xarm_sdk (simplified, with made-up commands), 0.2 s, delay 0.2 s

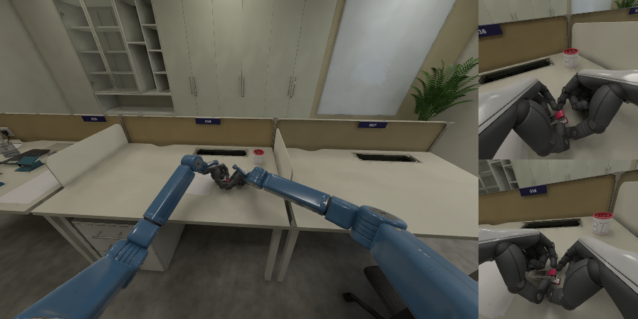R 879 113 20, 10 65 -75, 99 -15 0, 29, tips 21 31 176, 22 101 178, 9 61 106, -14 57 93, -31 56 85. L 882 127 22, -6 -46 -88, -99 12 0, 20, tips 24 -38 155, 24 -95 157, 9 -62 105, -14 -57 94, -30 -55 84. Camera 149 7 655, 84 5 -53, 6 -100 0
right.set_servo_cartesian([879.1, 112.7, 20.4, 179.9, -41.3, 81.4])
right.set_gripper_position(179)
right.move_thumb(21.3, 31.3, 176.3)
right.move_index(21.8, 101.1, 178.2)
right.move_middle(9.1, 61.5, 105.7)
right.move_ring(-14.4, 56.8, 93.3)
right.move_little(-30.5, 55.6, 84.9)
left.set_servo_cartesian([882.2, 127.5, 21.6, 179.9, -27.8, -96.8])
left.set_gripper_position(122)
left.move_thumb(23.7, -37.7, 154.7)
left.move_index(23.9, -95.3, 156.7)
left.move_middle(9.1, -61.9, 105.1)
left.move_ring(-13.8, -57.4, 93.8)
left.move_little(-30.5, -55.4, 84.3)

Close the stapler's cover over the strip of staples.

right.set_servo_cartesian([877.8, 103.6, 32.4, 179.7, -41.3, 81.5])
right.set_gripper_position(181)
right.move_thumb(19.2, 30.4, 176.2)
right.move_index(21.7, 100.5, 178.1)
right.move_middle(9.1, 61.7, 106.0)
right.move_ring(-14.5, 57.0, 92.9)
right.move_little(-29.7, 55.6, 84.1)
left.set_servo_cartesian([882.5, 129.0, 36.0, 179.9, -27.8, -96.8])
left.set_gripper_position(121)
left.move_thumb(23.5, -37.5, 154.7)
left.move_index(24.0, -95.0, 156.7)
left.move_middle(9.1, -61.9, 105.3)
left.move_ring(-13.9, -57.6, 93.6)
left.move_little(-30.2, -55.6, 84.4)
